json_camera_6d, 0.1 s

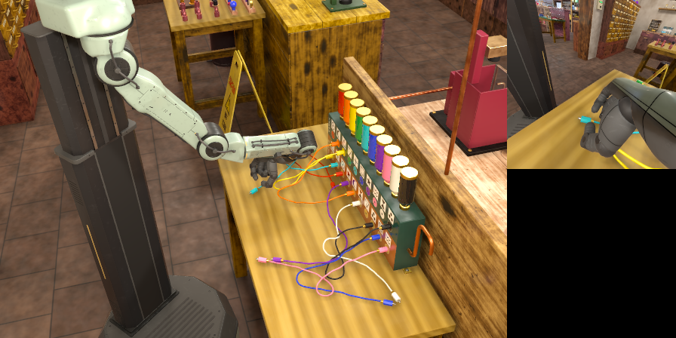R 21 53 2030, -31 88 35, -58 -47 67, 13, tips 22 34 129, 23 79 131, 8 52 89, -14 48 80. Base. Camera 1331, -6 -79 -61
{"arm": {"position": [0.021, 0.053, 2.030], "rotation": [-0.755, -0.003, -0.655, -0.578, -0.467, 0.669], "gripper": 0.013, "thumb": [0.022, 0.034, 0.129], "index": [0.023, 0.079, 0.131], "middle": [0.008, 0.052, 0.089], "ring": [-0.014, 0.048, 0.080]}, "base": [0.000, 0.000, 0.000]}

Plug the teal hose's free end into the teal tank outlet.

{"arm": {"position": [0.020, 0.061, 2.039], "rotation": [-0.695, 0.049, -0.717, -0.665, -0.423, 0.616], "gripper": 0.013, "thumb": [0.022, 0.034, 0.129], "index": [0.023, 0.079, 0.130], "middle": [0.008, 0.053, 0.089], "ring": [-0.014, 0.048, 0.080]}, "base": [0.000, 0.000, 0.000]}
